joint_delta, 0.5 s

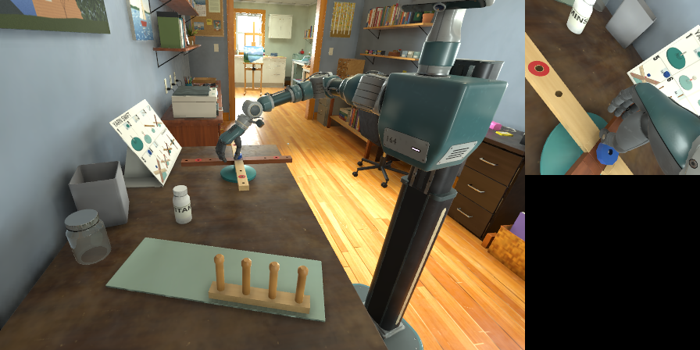R joints 106 103 -121 99 87 -38 -11, 416 -521 877, 0 -6 -100, 99 11 -1, 33, tips 18 26 124, 21 73 125, 4 74 125, -13 74 122, -27 76 109. Torso joints 686. Base. Camera 713 451 1318, -37 -81 -46, -91 40 3

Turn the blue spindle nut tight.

R546505474404732426123503t495496500m501500500r500500500l500500500 T499
